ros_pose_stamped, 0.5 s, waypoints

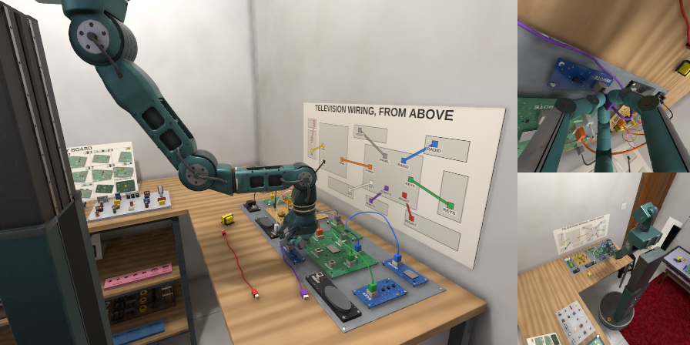R 535 -11 850, -2 58 -82, -10 81 58, 8, tips 0 -6 152, 13 8 152, -13 7 151. Base. Camera 237 -706 1294, 27 92 -28, 96 -29 -5
pose: {position: {x: 0.5348, y: -0.0111, z: 0.8500}, orientation: {x: -0.051, y: 0.952, z: 0.303, w: 0.007}}
gripper: {position: 0.0076}
thumb: {thumb_x: 0.0000, thumb_y: -0.0063, thumb_z: 0.1516}
index: {index_x: 0.0133, index_y: 0.0077, index_z: 0.1516}
middle: {middle_x: -0.0128, middle_y: 0.0074, middle_z: 0.1513}
base: {forward: 0.0000, left: 0.0000, turn_left: 0.000}

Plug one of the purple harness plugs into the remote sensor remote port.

pose: {position: {x: 0.5335, y: -0.0111, z: 0.8424}, orientation: {x: -0.044, y: 0.951, z: 0.306, w: 0.012}}
gripper: {position: 0.0198}
thumb: {thumb_x: 0.0000, thumb_y: -0.0058, thumb_z: 0.1514}
index: {index_x: -0.0208, index_y: -0.0124, index_z: 0.1226}
middle: {middle_x: 0.0218, middle_y: -0.0114, middle_z: 0.1218}
base: {forward: -0.0001, left: 0.0000, turn_left: 0.000}
